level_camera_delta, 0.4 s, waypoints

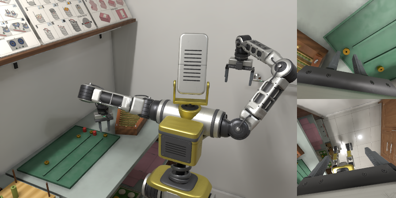R 462 526 1340, 0 100 0, 90 0 -44, 110. L -282 898 1482, 0 100 1, -95 0 -32, 38. Base. Camera 960, 0 42 91, 100 1 0

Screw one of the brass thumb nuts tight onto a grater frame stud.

R500500500 L501534502500500500500 B500500500
